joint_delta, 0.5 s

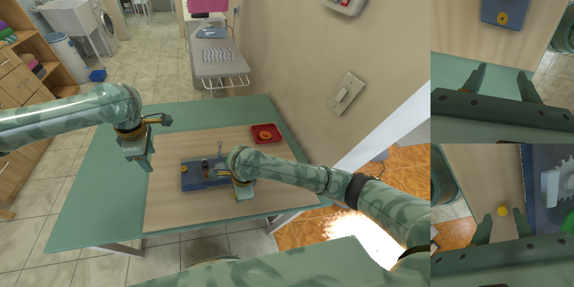R joints 38 34 -65 119 88 -125 26, 332 -131 51, 1 -1 -100, 100 -3 1, 41. L joints 86 36 -89 109 117 -108 15, 432 137 192, -1 0 -100, -100 3 1, 60. Torso joints 373. Base. Head -10 51. Camera 129 -14 604, 62 -11 -78, -18 -98 0

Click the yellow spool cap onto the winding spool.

R461491517471442537445500 L501500500501501499501500 T499 B500500500 E500500
